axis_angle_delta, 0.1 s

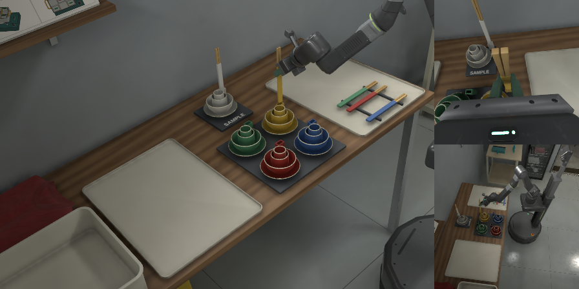R 701 160 199, 70 -14 -70, -20 -98 0, 17. Base. Camera -182 1431 1155, 54 -56 -63, -77 -63 -11

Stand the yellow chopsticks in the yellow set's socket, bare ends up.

position: 0.2 0.2 -0.4; rotation: -0.38 -0.39 0.84 0.3; gripper: 0.8
base: 0.0 0.0 0.0
